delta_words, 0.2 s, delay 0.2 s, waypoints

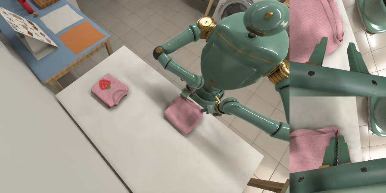R 260 922 418, -11 99 -1, 71 9 70, 4. L 382 876 302, -21 95 23, 97 17 18, 41. Base. Camera 948, -2 91 42, 100 2 0

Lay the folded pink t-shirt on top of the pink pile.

R down 1 tipaway 1 close 2 L left 1 up 1 near 3 tipnear 2 cw 8 tipright 2 open 1 B500500500
